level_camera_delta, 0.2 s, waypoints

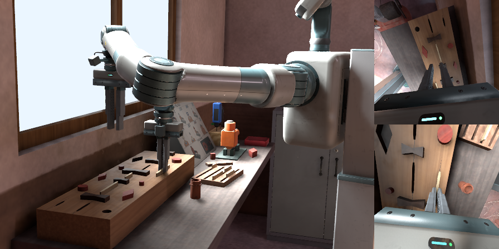R -75 428 1584, 0 100 0, 95 0 -30, 6. L -210 241 1366, 0 100 0, -90 0 44, 21. Base. Camera 528, 0 17 99, 100 -2 0

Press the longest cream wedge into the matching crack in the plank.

R500499500501500499510 L500500501500500500500 B500499500
